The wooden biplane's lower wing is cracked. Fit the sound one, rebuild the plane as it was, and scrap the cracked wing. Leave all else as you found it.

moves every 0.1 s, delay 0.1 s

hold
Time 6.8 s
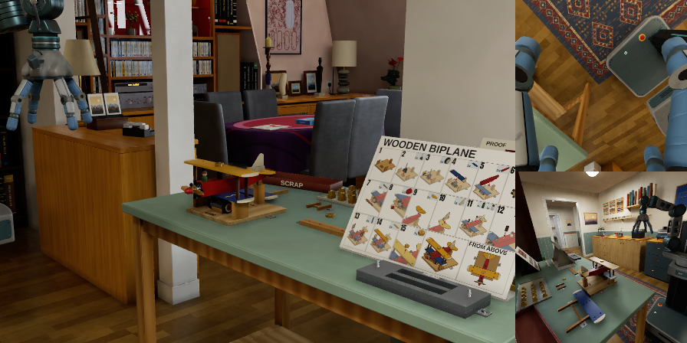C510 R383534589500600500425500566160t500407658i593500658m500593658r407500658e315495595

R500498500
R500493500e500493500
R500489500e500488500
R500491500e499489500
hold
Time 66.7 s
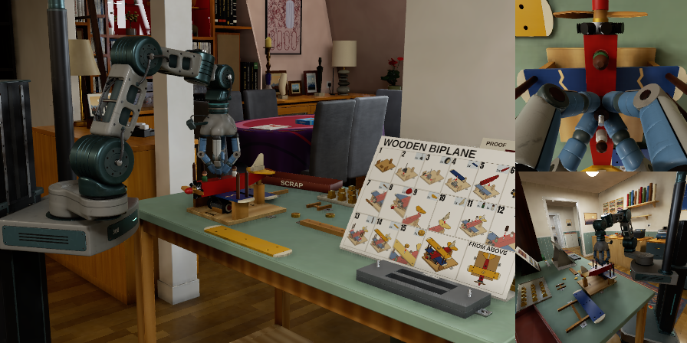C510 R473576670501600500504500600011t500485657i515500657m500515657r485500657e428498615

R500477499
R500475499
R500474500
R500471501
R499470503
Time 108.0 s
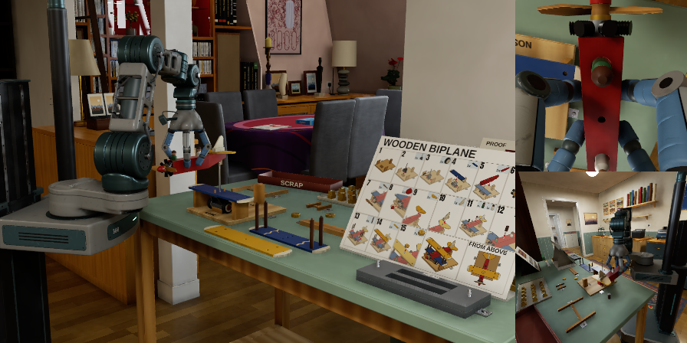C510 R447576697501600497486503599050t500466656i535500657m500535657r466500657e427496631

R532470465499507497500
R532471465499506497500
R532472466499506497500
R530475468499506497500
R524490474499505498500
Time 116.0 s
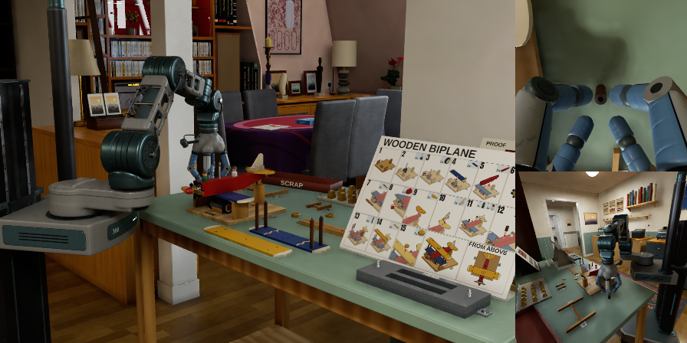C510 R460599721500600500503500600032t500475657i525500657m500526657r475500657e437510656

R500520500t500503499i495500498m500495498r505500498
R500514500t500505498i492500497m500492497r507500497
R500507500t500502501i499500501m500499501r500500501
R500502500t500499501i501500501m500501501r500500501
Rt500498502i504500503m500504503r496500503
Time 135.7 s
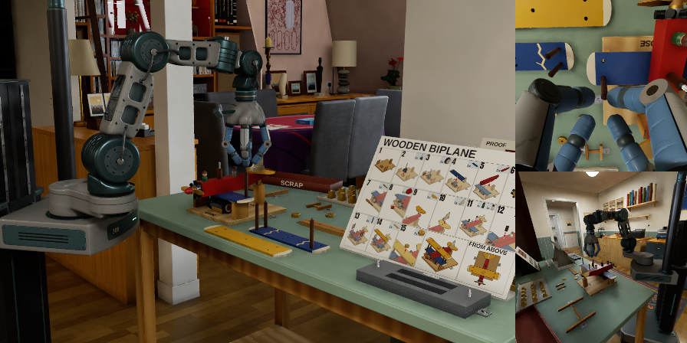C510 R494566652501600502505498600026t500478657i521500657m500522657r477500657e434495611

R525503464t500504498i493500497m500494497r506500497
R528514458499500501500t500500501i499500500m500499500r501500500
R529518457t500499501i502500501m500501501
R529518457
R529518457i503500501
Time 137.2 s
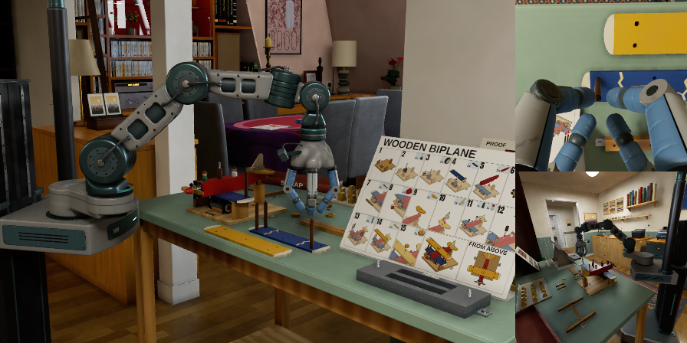C510 R534585594500600500505500600025t500478658i522500657m500522658r479500657e462513595

R500500499
Re500502499
hold
R500500500
hold
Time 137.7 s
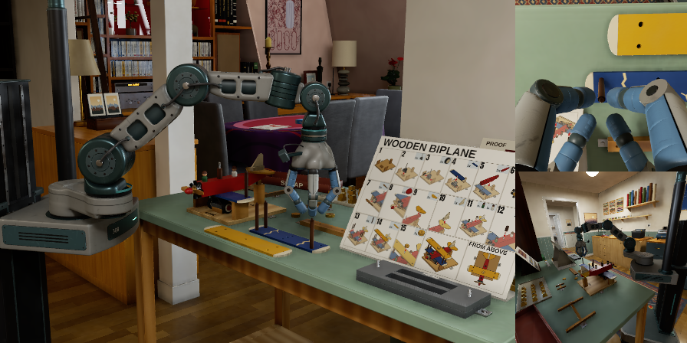C510 R534586594500600500505500600025t500478658i522500657m500522658r479500657e462514595

hold
R500505500
R500512500500499500500
R500522500
R500528499
R500525499
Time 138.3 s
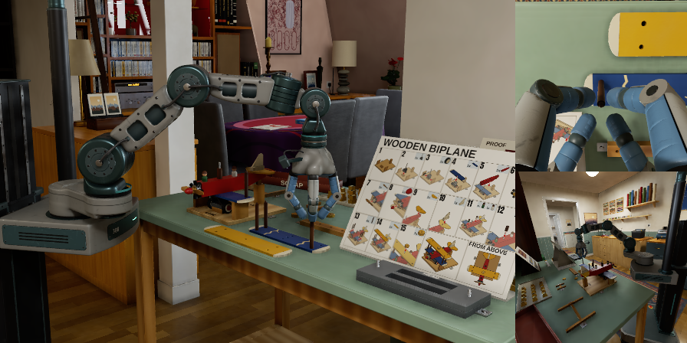C510 R534590594500600500504500600025t500478658i522500657m500522658r479500657e463515595

R500516500
R500508501
R500504500
hold
hold
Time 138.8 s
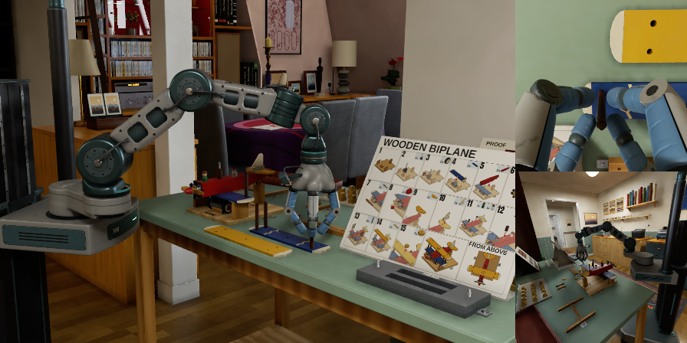C510 R534598594500600500504500600025t500478658i522500657m500522658r479500657e464517594

Rt500505500i496500500m500495500r504500500
hold
Rt500505500i496500500m500495500
Rt500505500i496500500m500495500r504500500
Rt500505500i496500500m500495500r504500500
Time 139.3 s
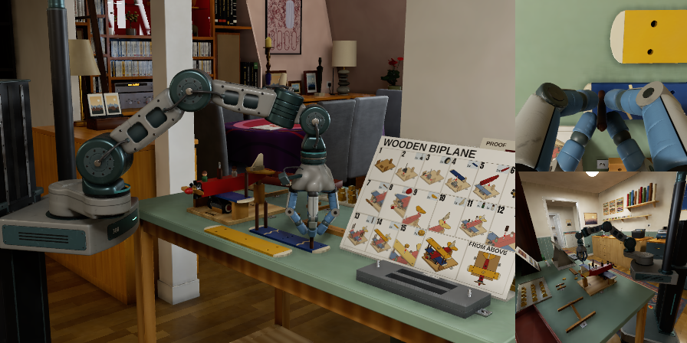C510 R534599593500600500504500600015t500483658i518500657m500517658r482500657e464517594

Rt500506500i496500501m500495500r504500501
Rt500506500i495500500m500494500r504500500
Rt500501499i495500500m500499499r505500500
Ri494500500r505500500
Rt500504499i497500499m500495498r502500499
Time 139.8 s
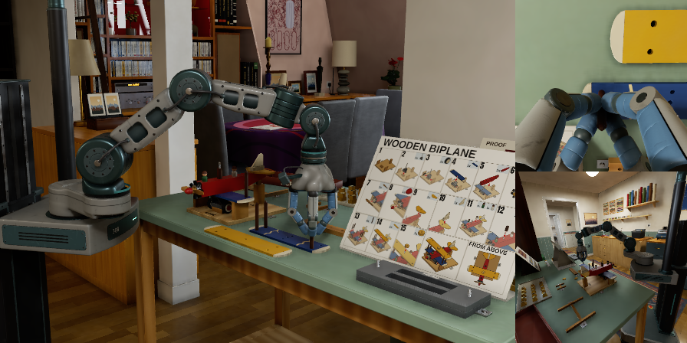C510 R534599593500600500504500600007t500488658i513500658m500514659r487500658e464517594

Rt500508497i493500496m500489496r506500496
Rt500511495i488500492m500485493r511500492
Rt500511494i486500491m500484491r514500492
Ri487500492r513500493
Rt500510495m500485492
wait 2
R500492500
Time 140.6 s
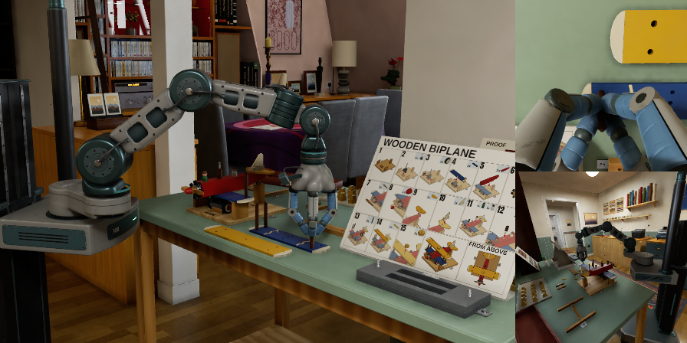C510 R534599593500600500504500600004t500490658i512500657m500513658r488500657e464517594

R500483500
R499469502
R496460505
R487461515
R478469526
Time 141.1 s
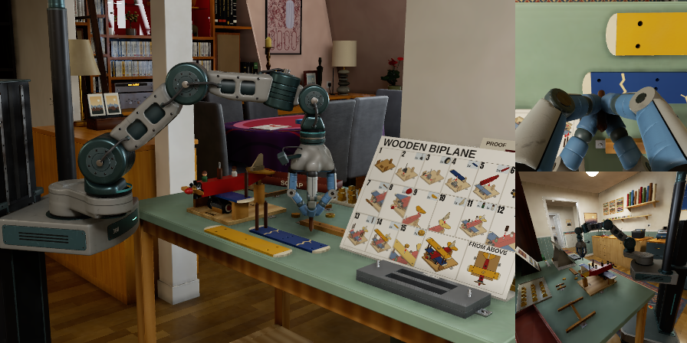C510 R533585595501600500504500600004t500490658i512500657m500513658r488500657e462513595

R471477535e473482509
R467482538
R465484540
R466484541
R466485541
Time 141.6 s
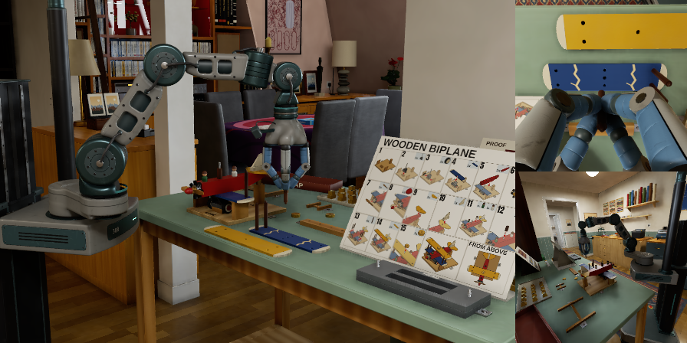C510 R517574614501600500504500600004t500490658i512500657m500513658r488500657e447503600

R466485540
R466484541
R466484541
R466485541
R467487540
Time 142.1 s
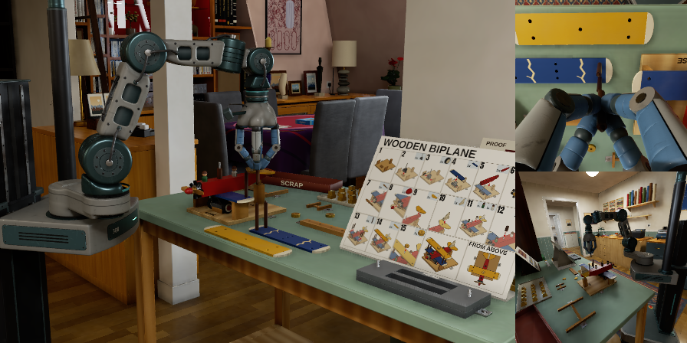C510 R499565635501600500504500600004t500490658i512500657m500513658r488500657e434496604

R471495535500499501500
R477505527
R486516517
R493522508
R497526503
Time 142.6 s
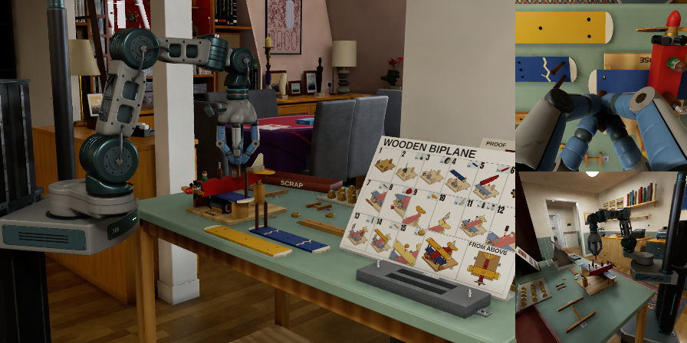C510 R487567649500600499504501600004t500490658i512500657m500513658r488500657e428494607

R499526501
R500523500
R500518500
R500510499
hold
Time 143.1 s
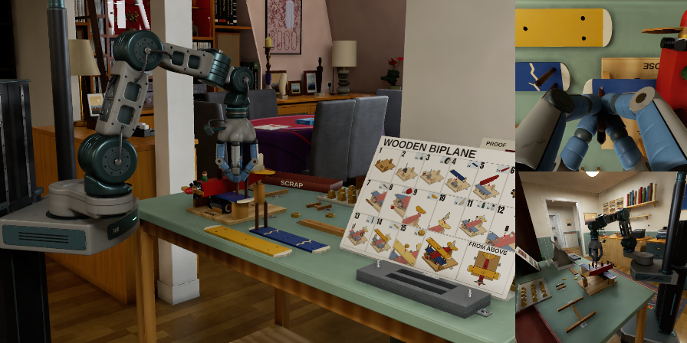C510 R486579649500600500504500600004t500490658i512500657m500513658r488500657e430495608

R500500500
hold
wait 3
R500502500501500499500
R499505499502500498500
R499506499
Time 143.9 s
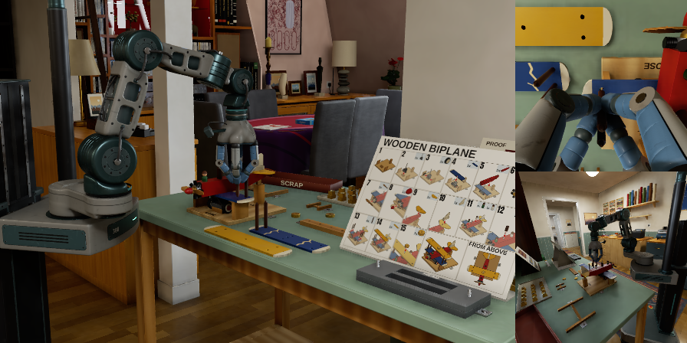C510 R487580649501600501503499600004t500490658i512500657m500513658r488500657e430495608

R500505500
R500505500
R500504500
R500503500
R500503500
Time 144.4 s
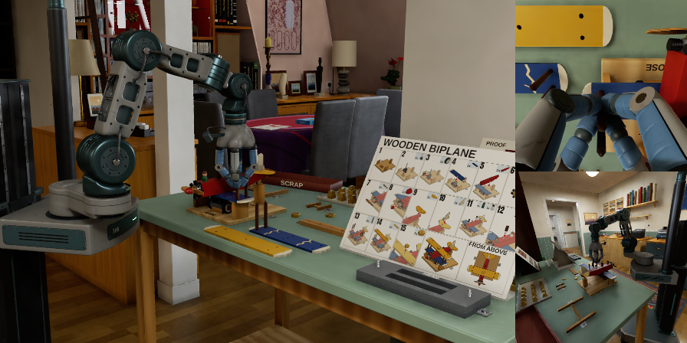C510 R486582649502600501503498600004t500490658i512500657m500513658r488500657e430495608

hold
R500500500
hold
hold
hold
hold
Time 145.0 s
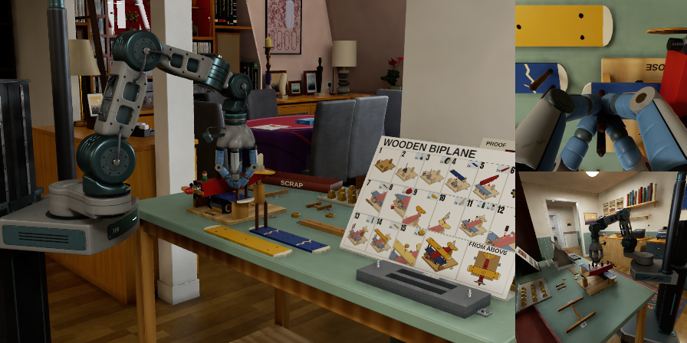C510 R486582649502600502503498600004t500490658i512500657m500513658r488500657e430495608

hold
Rt500506497i491500496m500490495r508500496
Rt500501499i498500499m500498499r502500499
Rt500498500i502500500m500502500r498500500
Rt500497500i504500500m500504500r496500500
Rt500493500i506500500m500506500r493500500
Rt500487500i512500500m500511499r488500500
Rt500490500i508500500m500508499r492500500
Rt500495500m500504499r496500500
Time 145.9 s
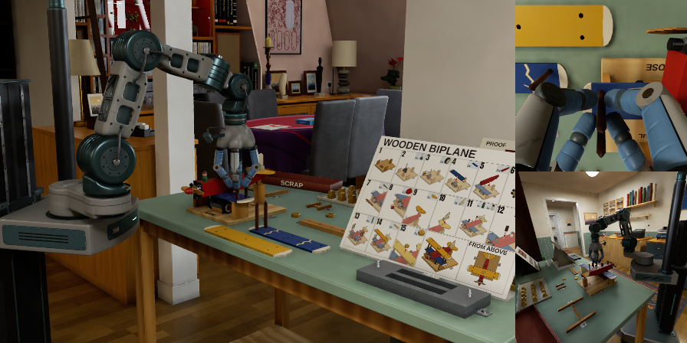C510 R486582649502600501503498600024t500479658i521500658m500521658r479500657e430495608

hold
hold
R500497500
R500490500
R500481500
R500469499
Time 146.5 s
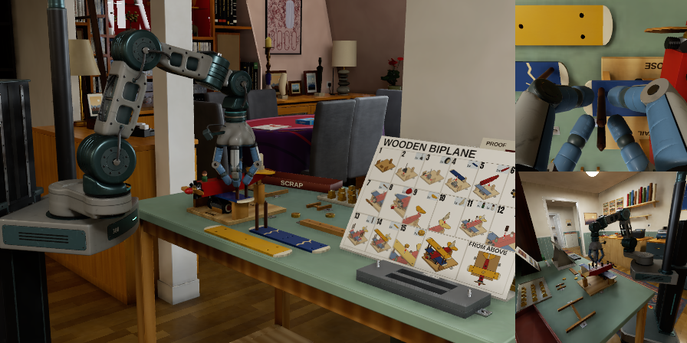C510 R486580649502600502503498600028t500476658i523500658m500524657r477500657e429494607

R503464498t500502499i498500499m500498499r501500499
R511474492t500505498i493500498m500494498r506500498
R521491487499500501500t500501500i499500500m500499500r501500500
R530511481t500503499i495500498m500496498r504500498
R533526478499501501500t500498501i502500501m500502501r498500501
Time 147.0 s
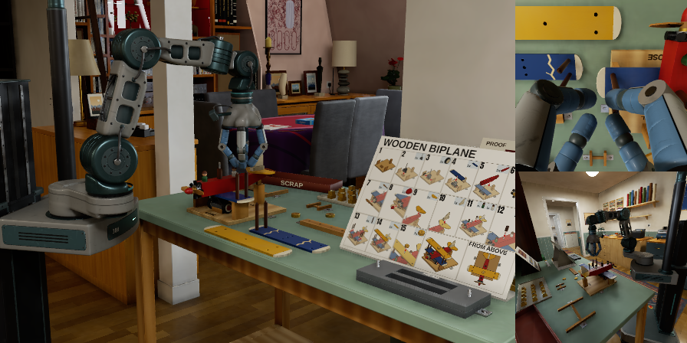C510 R492568645501600501503499600022t500479657i520500657m500521656r480500656e430494607

R531536479i502500501
R525537483r498500502
R517529488499500500500m500501501
R510518492
R505508497
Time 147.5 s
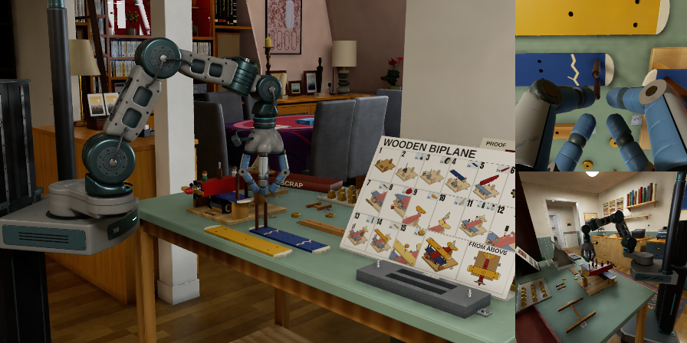C510 R505584636499600500504500600025t500478657i521500657m500522657r478500658e442499609

hold
hold
hold
hold
R500506499
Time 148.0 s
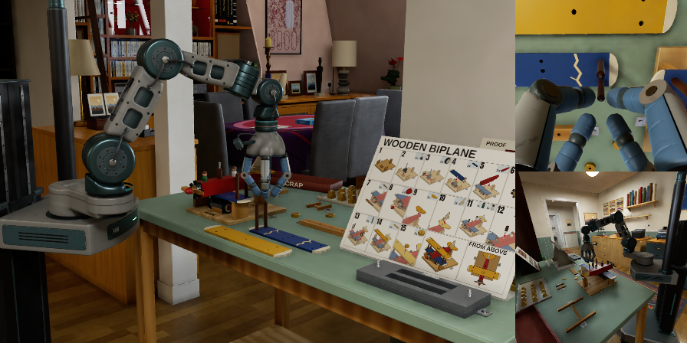C510 R506585636500600500504500600025t500478657i522500657m500522657r478500658e443500609

R499513498
R499522499
R500527500
R500524500
R500516500
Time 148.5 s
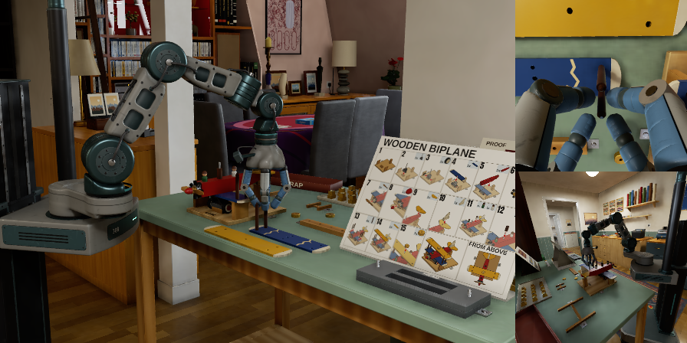C510 R506594636500600500504500600025t500478657i522500657m500522657r478500658e445501610

R500508500
R500504500
hold
hold
Rt500505500i495500500m500495500r505500500
R500500500
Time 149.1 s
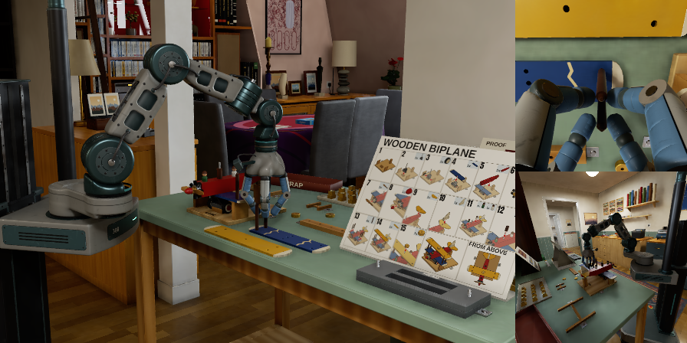C510 R506599636500600500504500600025t500478657i522500657m500522657r478500658e446502610

Rt500505500i495500500m500495500r506500500
Rt500505500i495500500m500495500r506500500
Rt500505500i495500500m500495500r506500500
Rt500505500i495500500m500495500r506500500
Rt500505500i495500500m500495500r506500500
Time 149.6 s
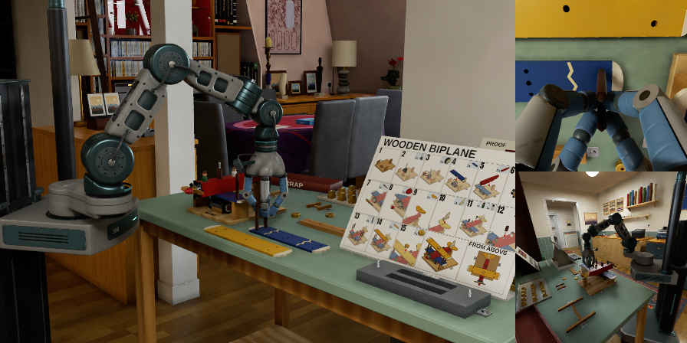C510 R506599636500600500504500600010t500486658i515500658m500515658r486500658e446502610

Rt500502499i499500499m500499499r502500499
Rt500504498i494500497m500494497r507500496
Rt500506496i489500494m500489494r512500493
Rt500508495i486500492m500486492r514500491
Rr514500492
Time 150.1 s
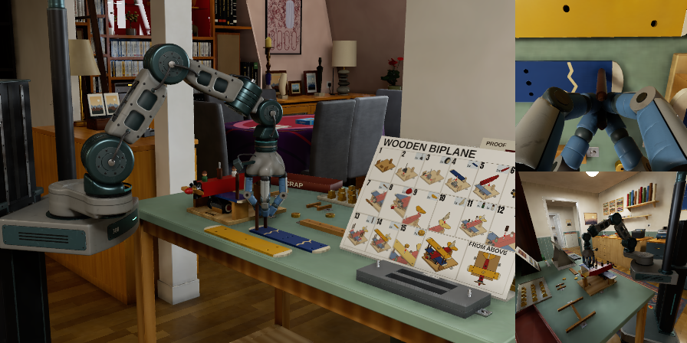C510 R506599636500600500504500600006t500488658i513500658m500513658r488500658e446502610

hold
Rm500488493r513500493
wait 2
R500493500
R500483500
R500469500
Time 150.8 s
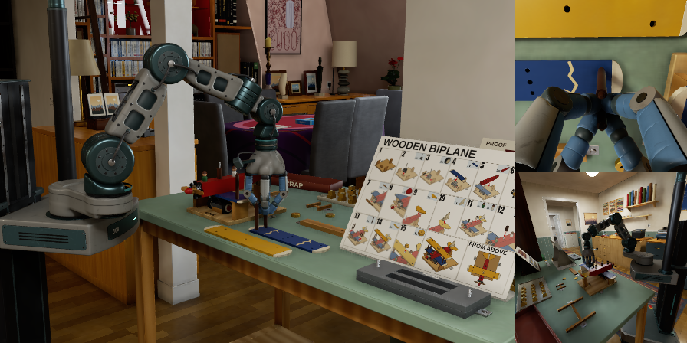C510 R506597636500600500504500600005t500489657i512500657m500512657r489500657e446502610

R500458500
R499450501
R496448504
R490451512
R482456521
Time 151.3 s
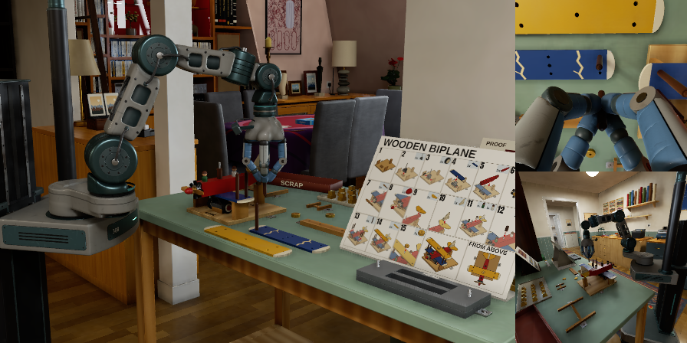C510 R505573637501600500504500600005t500489657i512500657m500512657r489500657e440497608

R475466531
R470475537
R467482540
R466485541
R466488541
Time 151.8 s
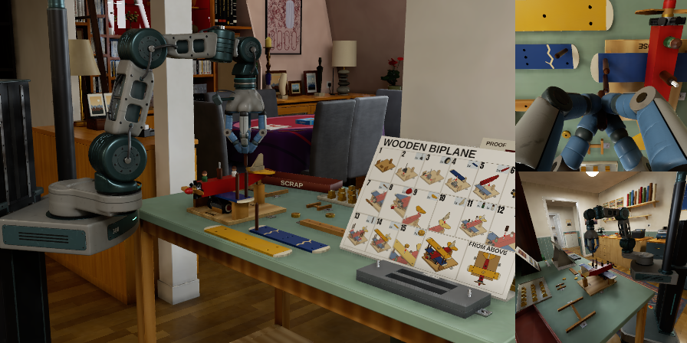C510 R490558654501600500504500600005t500489657i512500657m500512657r489500657e432493611

R466491541
R465497541
R465503541
R466510541
R468516539
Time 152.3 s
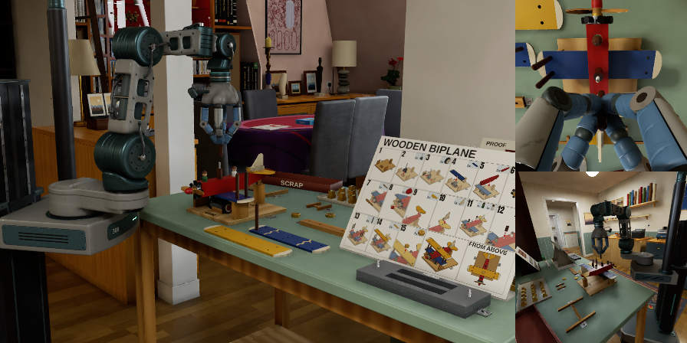C510 R472556675501600499504501600005t500489657i512500657m500512657r489500657e428492617

R473521533e503505515
R479523525
R486524516
R491524512
R494525508
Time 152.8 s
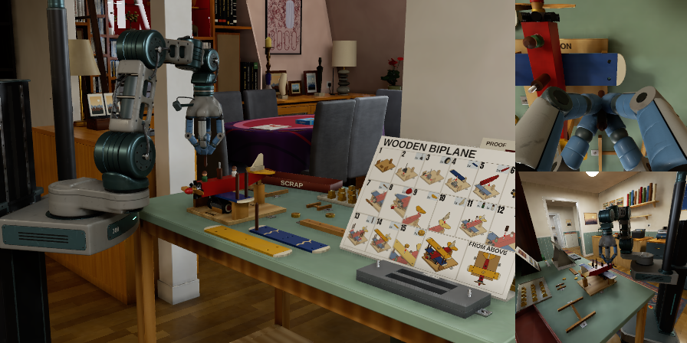C510 R460568689500600499504501600005t500489657i512500657m500512657r489500657e429494625

R496524504
R498521502
R499517501
R500510500
hold
